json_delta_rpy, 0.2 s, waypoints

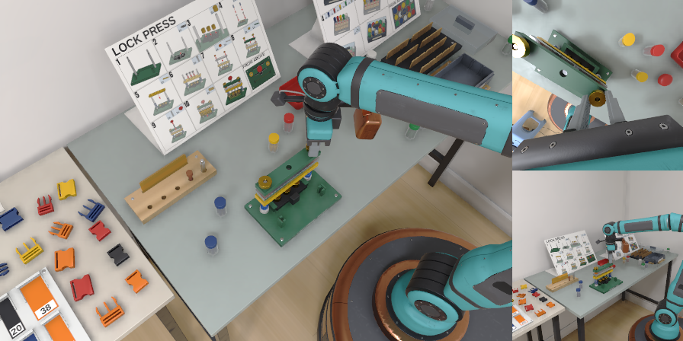R 468 -38 153, 0 0 -100, 47 -89 0, 28. Camera 304 525 949, 26 -47 -84, -88 -48 0

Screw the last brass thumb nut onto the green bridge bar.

{"arm": {"position": {"x": -0.4, "y": 0.3, "z": -1.0}, "rotation": {"roll": 0.1, "pitch": -0.1, "yaw": -20.0}, "grip": 0.16}}
